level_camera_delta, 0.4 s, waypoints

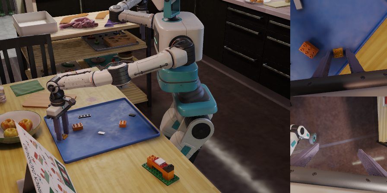R -30 705 2265, 0 100 0, -9 0 100, 128. L -399 901 1360, 0 100 0, -35 0 -94, 46. Base. Camera 1682, -1 46 89, 100 2 0

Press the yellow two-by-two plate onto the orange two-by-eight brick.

R500500500 L500503500500499500500 B500500500
